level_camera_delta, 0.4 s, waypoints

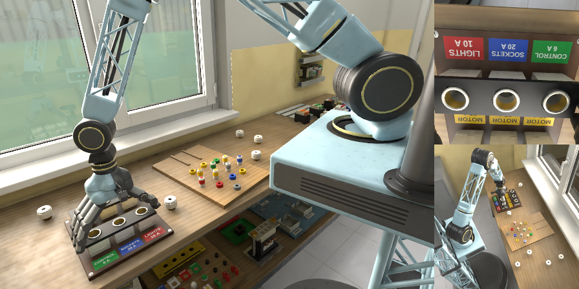R -301 493 578, -1 100 0, -78 0 -63, 152, tips 0 -114 162, 30 109 166, 0 109 166, -30 109 166. Camera 544, -2 41 91, 100 5 0

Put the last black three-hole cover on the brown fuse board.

R501483501499500499500t500493492i500509494m500509494r500509494
